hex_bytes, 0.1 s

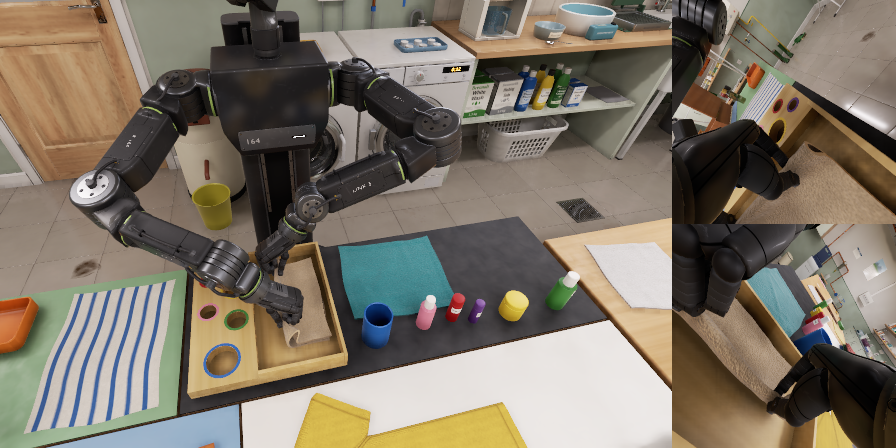R -86 665 411, 5 98 -20, 97 0 22, 2, tips 13 22 104, 15 35 102, 5 38 53, -8 36 47, -18 35 43. L -133 664 538, 5 98 -20, 98 0 22, 0, tips 13 -25 104, 15 -38 104, 5 -38 52, -9 -36 47, -18 -35 43. Base. Camera 715, 1 69 73, 100 -2 0

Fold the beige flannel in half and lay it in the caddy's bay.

80A7CC838800800800FFF80080080080080080080080080080080080080080080080D7C883E800800800FFF800800800800800800800800800800800800800800800800800800
